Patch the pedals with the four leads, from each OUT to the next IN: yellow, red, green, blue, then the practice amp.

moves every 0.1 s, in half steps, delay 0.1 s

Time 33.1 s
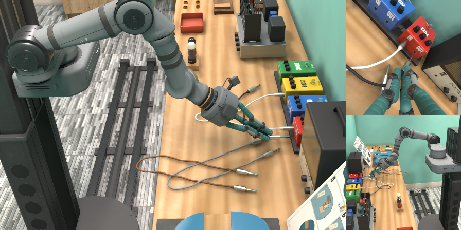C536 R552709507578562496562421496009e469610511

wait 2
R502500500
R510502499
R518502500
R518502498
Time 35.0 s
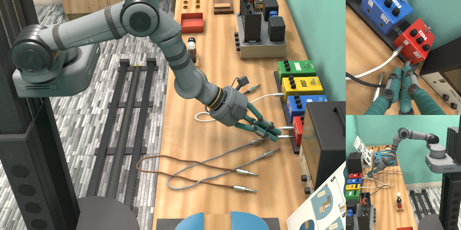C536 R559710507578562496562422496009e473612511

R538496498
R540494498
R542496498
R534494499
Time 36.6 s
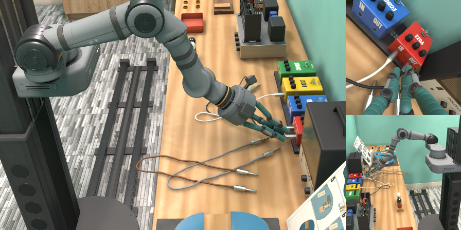C536 R563708507578562496562421497020e474611511

R481466528500498500500
R478472556500494500500
R476484580500492500500
R474496596500492500500
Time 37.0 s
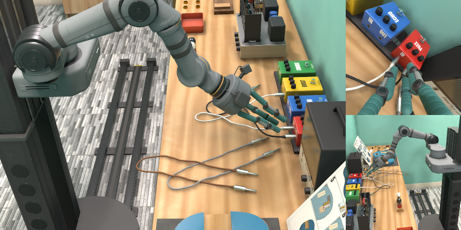C536 R559701515579562498562421498024e470604517

R472502604500492500500
R472502604500492500500
R472502604502490500500
R474502604502490500500
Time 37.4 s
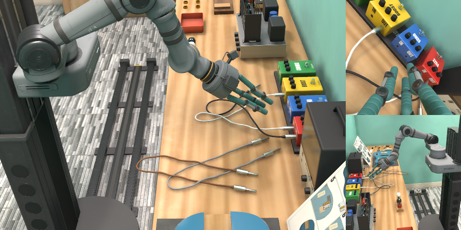C536 R554701534579562502562421501024e469603527

R474502604500492500500
R472502604500490500500
R472502604500490500500
R474502600500492500500
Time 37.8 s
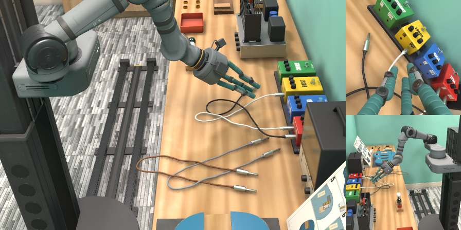C536 R547702560578562509561421506024e466603544

R477514590500492500500
R481528574500490500500e492526541
R485534553500492500500
R489528531502494500500
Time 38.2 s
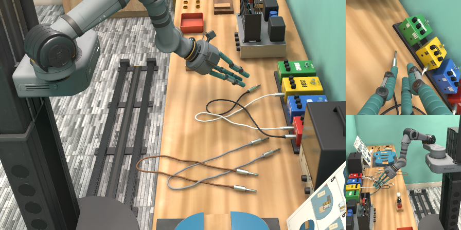C536 R543705577578562513561421510024e465606553

R494518518
hold
hold
hold
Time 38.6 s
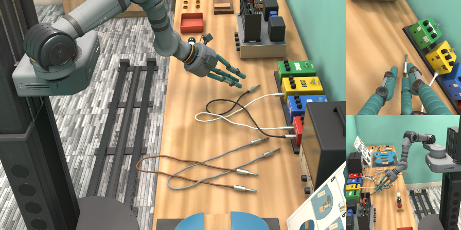C536 R541709581577562515561421511024e465609555

hold
hold
R500500498
hold
hold
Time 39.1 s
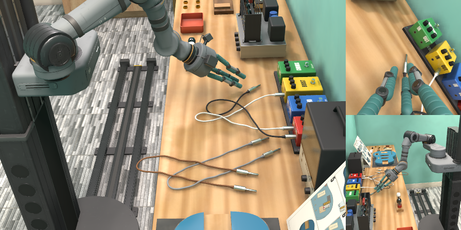C536 R541709581577562515561421511024e465609555

hold
R509500495500484500500
R515502491500470500500
R520506482500466500500
R522508484500464500500
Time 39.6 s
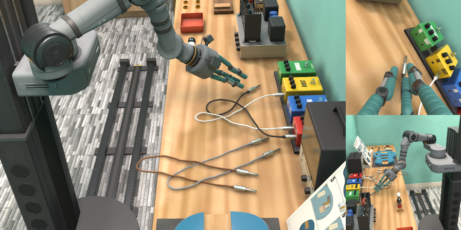C536 R543709580575561523559421517024e467610550

R521514486500462500500
R518522486500464500500
R511524489500470500500
R506520497500478500500
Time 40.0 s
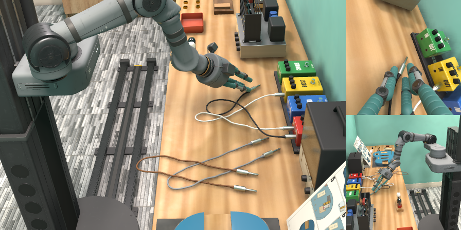C536 R547712577567561542552421532024e475613538

R502514500
R500508500
hold
R500504498500500502476
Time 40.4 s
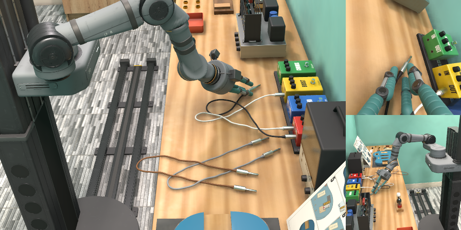C536 R548715577563561548549421537024e479616534

R498508498
R498510500
hold
hold
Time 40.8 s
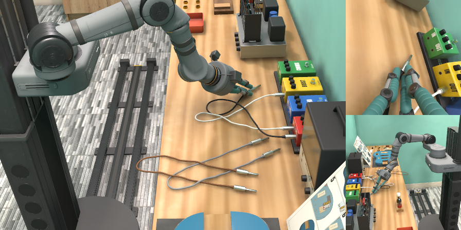C536 R548716576563561548549421537010e479616534

hold
hold
hold
hold
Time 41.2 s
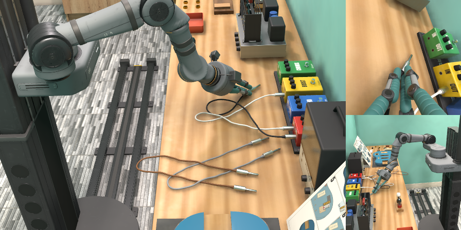C536 R548716576563561548549421537009e479616534

hold
R498494504
R500482504500500500500
R502466504500504500500
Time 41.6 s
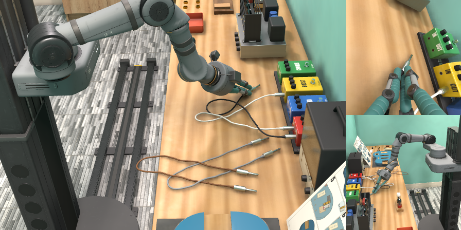C536 R548715576562562548549421537008e478615534

R501456506500512500500
R505452513500522500500
R508454523500530500500
R512466537500534500500
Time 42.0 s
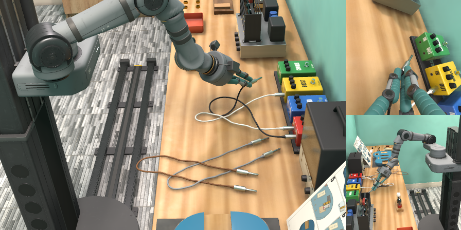C536 R549706578567562541553421531008e473607540

R517480548500536498500
R519494554500536498500
R519500556498534500500
R519508554498534500500
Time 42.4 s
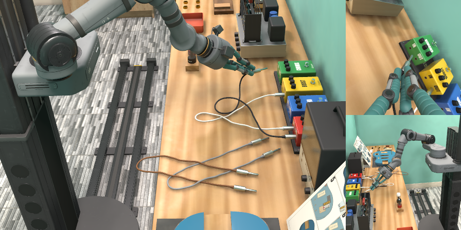C536 R552702588576561523559421516008e471607556

R519518548500536500500
R518526538500536500500
R516528526498534500500
R511524513498530498500
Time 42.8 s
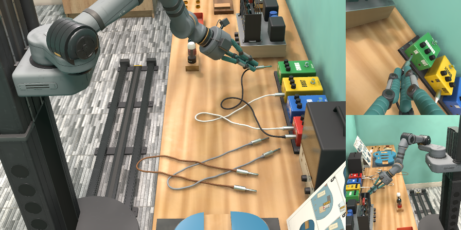C536 R556706598578562503562422500008e476612573

R507516507498524498500
R504508502
R500502500500504500500
R500500498
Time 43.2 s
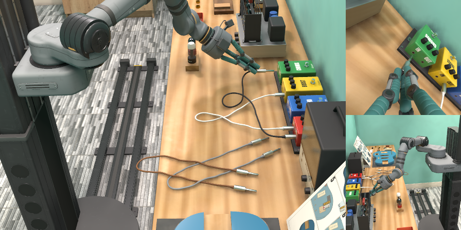C536 R558709599578562491561421493008e477615580

R500500500
hold
hold
R506502499500496500500
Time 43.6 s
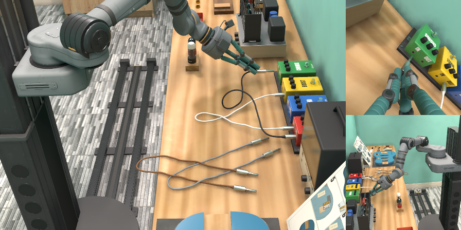C536 R558709599578562491561421492008e477615580

R510504497500494500500
R514502497
R514500499
R516500500
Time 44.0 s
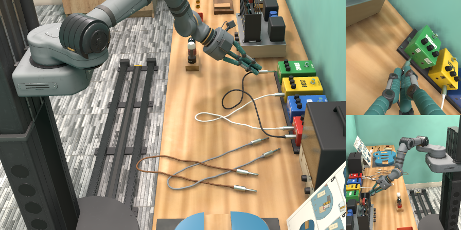C536 R560709599578562493561421494008e479616578

R518500500
R524500498
R530498499
R534496497
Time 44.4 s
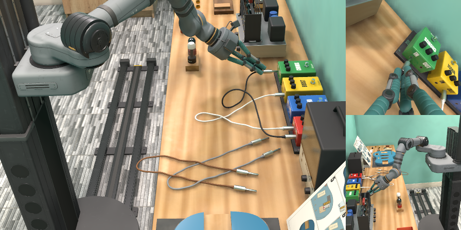C536 R564709598578562493562422494008e482617578

R538496498
R543492496
R543496496
R532494497
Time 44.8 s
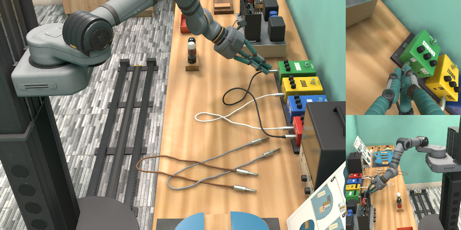C536 R569709598577564493563423494008e485617578

R530494497
R522494498
R512496497
R504496498
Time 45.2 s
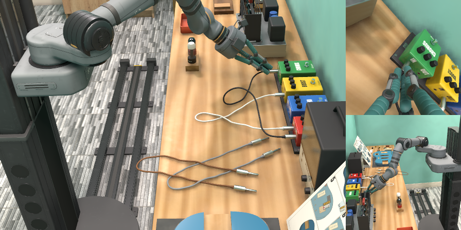C536 R569709598577564493564423494008e485617578

R498498498
R496498500
hold
hold
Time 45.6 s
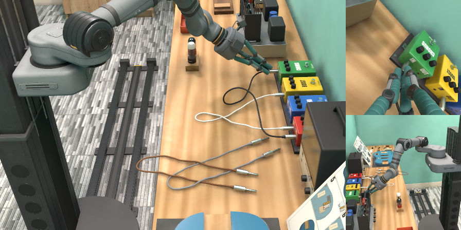C536 R568709598578562494562421494008e484617577

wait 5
R498496500500500500516
R500490500
R498478500
R490468495
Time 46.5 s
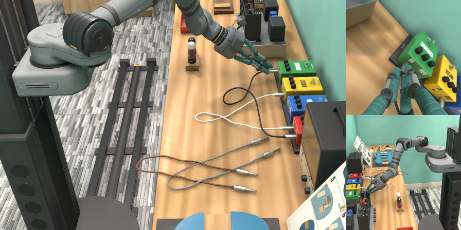C536 R568707598578562494561421494019e483616577

R482464478500498500500
R474466455500496500500e473468451
R471480429500494500500
R469494412500490500500
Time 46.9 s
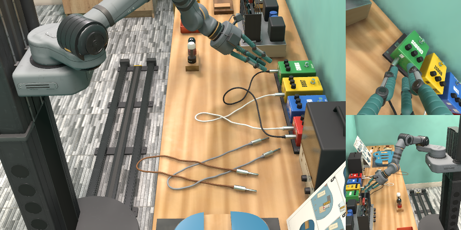C536 R563700589579561496561421496024e478609568

R467502404500488500500
R465504404500486502500
R465504406500486502500
R467502406500488500500
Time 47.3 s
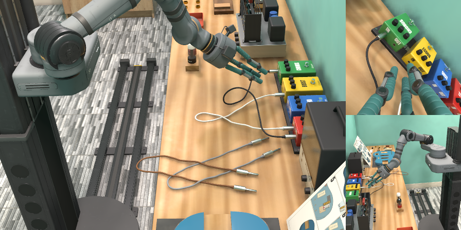C536 R556700569579562503562421502024e470606549

R467502404500488500500
R467502404500486502500
R467502404500486502500
R469502404500488500500
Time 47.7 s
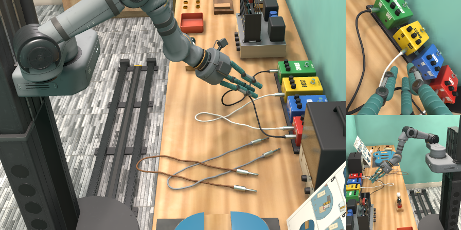C536 R548701548578562511561421508024e464603532

R469504404500488500500
R467504404500486500500
R467502404500486500500e499488411
R467502404502486500500
